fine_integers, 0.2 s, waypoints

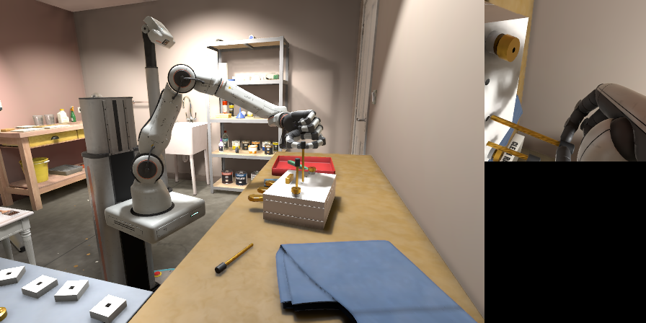R 618 188 217, 25 -93 -26, 97 23 10, 0, tips 26 50 154, 28 79 157, 9 64 89, -15 61 79, -31 59 72. Base. Camera 931 -649 385, -54 81 -24, 84 55 -2
61824,18808,21666,12515,14590,-8320,0,2581,5048,15400,2807,7904,15663,939,6419,8907,-1466,6115,7912,-3149,5922,7196,0,0,0

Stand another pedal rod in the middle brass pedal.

61881,18778,21171,12510,14593,-8320,0,2992,7050,14411,2962,6020,14529,941,6429,8909,-1500,6160,7880,-3033,5916,7245,-4,-5,1
